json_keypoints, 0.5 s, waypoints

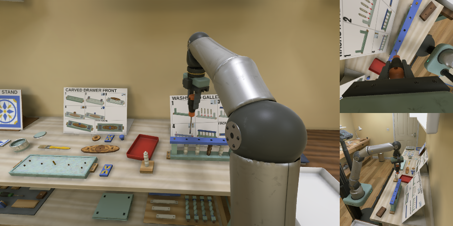R 535 77 319, 0 0 -100, -88 -48 0, 31. Camera 22 154 584, 86 3 -52, 4 -100 0
{"arm": {"points": [535.5, 76.6, 439.5, 558.1, 89.2, 319.5, 512.9, 64.5, 319.5]}}

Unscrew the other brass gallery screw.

{"arm": {"points": [535.9, 137.3, 439.4, 553.3, 126.0, 319.4, 518.3, 148.9, 319.4]}}
